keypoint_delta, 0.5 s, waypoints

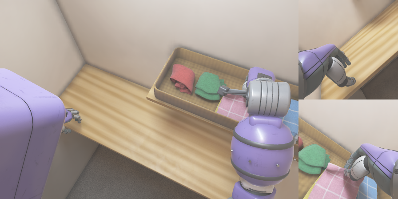R 255 570 336, 6 99 11, 44 -12 89, 0, tips 16 42 122, 21 56 125, 4 55 124, -13 52 122. L -363 852 362, 8 99 11, -61 14 -78, 39, tips 15 -20 124, 21 -74 125, 4 -74 126, -13 -75 122. Base. Camera 1748, -4 87 49, 100 5 0

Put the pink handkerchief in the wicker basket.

R510523522504500511504498511t501510496i499492497m500498499r500500500 L501500499502500504497501497t500500500i500500500m500500500r500500500 B500500500
